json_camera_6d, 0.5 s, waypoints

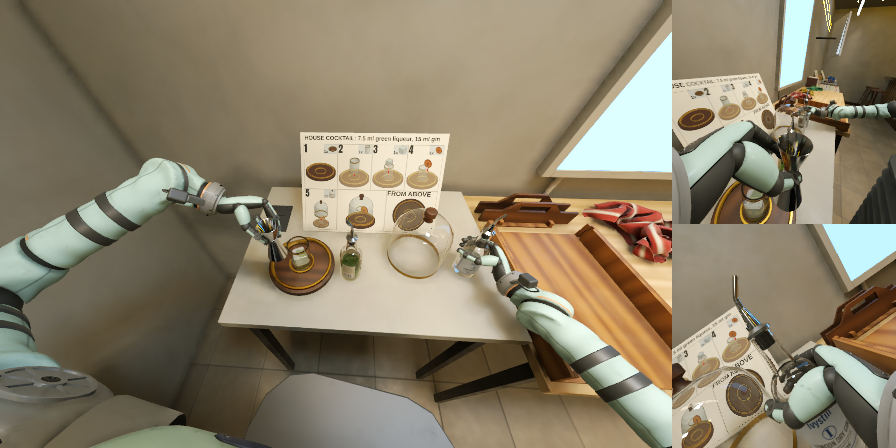R 331 56 582, -80 -32 51, 59 -61 54, 20, tips 13 20 102, 17 55 102, 2 50 103. L -130 24 449, 52 85 8, -76 50 -42, 7, tips 13 -26 104, 13 -52 105, 6 -38 53. Base. Head 13 43. Camera 566, -2 -67 -74
{"right": {"position": [0.331, 0.056, 0.582], "rotation": [-0.142, -0.727, -0.671, 0.585, -0.609, 0.536], "gripper": 0.020, "thumb": [0.013, 0.020, 0.102], "index": [0.017, 0.055, 0.102], "middle": [0.002, 0.050, 0.103]}, "left": {"position": [-0.130, 0.024, 0.449], "rotation": [0.399, -0.157, -0.903, -0.756, 0.502, -0.421], "gripper": 0.007, "thumb": [0.013, -0.026, 0.104], "index": [0.013, -0.052, 0.105], "middle": [0.006, -0.038, 0.053]}, "base": [0.000, 0.000, 0.000], "head": [0.218, 0.751]}

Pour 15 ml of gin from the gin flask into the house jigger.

{"right": {"position": [0.328, 0.028, 0.546], "rotation": [-0.155, -0.727, -0.669, 0.571, -0.618, 0.540], "gripper": 0.005, "thumb": [0.017, 0.052, 0.089], "index": [0.017, 0.038, 0.097], "middle": [0.004, 0.038, 0.098]}, "left": {"position": [-0.120, -0.005, 0.466], "rotation": [0.439, -0.190, -0.878, -0.694, 0.550, -0.465], "gripper": 0.000, "thumb": [0.015, -0.039, 0.100], "index": [0.015, -0.039, 0.101], "middle": [0.005, -0.037, 0.054]}, "base": [0.000, 0.000, 0.000], "head": [0.217, 0.750]}
